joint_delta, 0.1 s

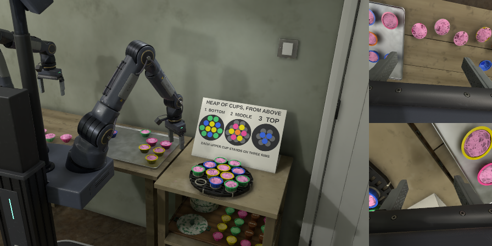R joints 10 28 -24 106 -13 33 16, 412 -417 850, 7 -5 -100, 60 80 0, 78. L joints -4 10 0 102 -21 70 12, 411 251 1031, 0 0 -100, 0 100 0, 110. Torso joints 495. Base. Camera -1057 -903 1644, 87 27 -41, 30 -95 2

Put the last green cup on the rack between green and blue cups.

R443536517476488513521500 L500500500500500500499500 B500500500
